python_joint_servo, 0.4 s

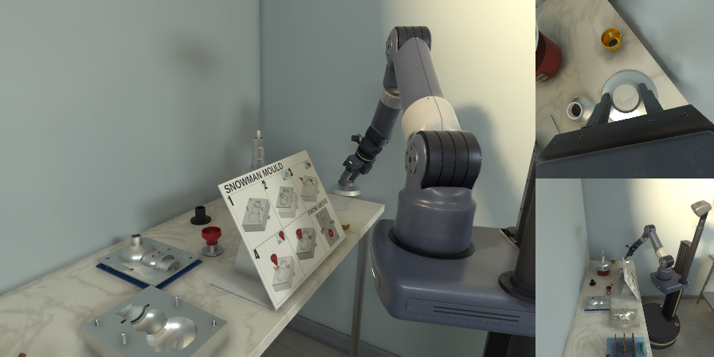R joints 82 57 79 50 28 97, 220 -574 109, 41 -35 -84, -65 -76 0, 51. Torso joints 581. Base. Camera 256 715 504, 19 -94 -29, -98 -20 0
arm.servo_j([1.431, 0.992, 1.381, 0.872, 0.483, 1.692])
arm.gripper.move(0.051)
torso.move(0.581)
base.move(0.000, 0.000, 0.000)

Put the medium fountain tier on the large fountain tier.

arm.servo_j([1.339, 0.833, 1.375, 0.652, 0.568, 1.998])
arm.gripper.move(0.042)
